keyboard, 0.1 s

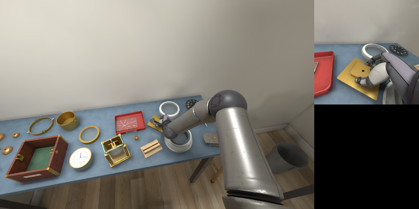R 8 661 467, -53 79 31, 51 0 86, 25, tips 14 11 104, 13 62 105, 5 36 59, -8 34 52. Base. Camera 692, 0 74 67, 100 0 0

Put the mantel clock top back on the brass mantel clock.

> r1 w1 x14 index 0 1 0 middle 0 0 -2
